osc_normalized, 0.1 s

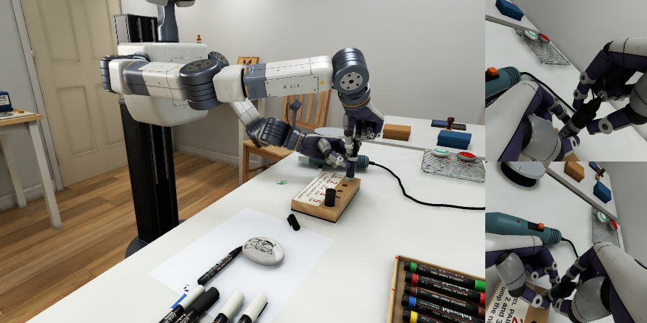R 717 -32 115, -1 0 -100, 21 98 0, 9, tips 15 30 125, 15 65 126, 6 44 74, -10 40 66, -22 39 59. L 713 -30 74, 85 -40 -35, -43 -91 0, 7, tips 15 -31 124, 15 -61 125, 6 -45 62, -10 -43 56, -22 -42 51. Base. Camera 881 -791 350, -52 78 -35, 83 55 0

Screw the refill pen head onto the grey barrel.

[-0.002, 0.004, 0.003, 0.000, 0.000, 0.000, 1.00, 0.000, 0.041, -0.006, 0.007, -0.043, -0.013, 0.001, 0.000, -0.007, 0.000, 0.000, -0.007, 0.006, 0.003, -0.007, 0.000, 0.000, 0.000, 0.000, 0.000, 0.000, 1.00, 0.000, 0.000, 0.000, 0.000, 0.000, 0.000, 0.000, 0.000, 0.000, 0.000, 0.000, 0.000, 0.000, 0.000, 0.000, 0.000, 0.000, 0.000]
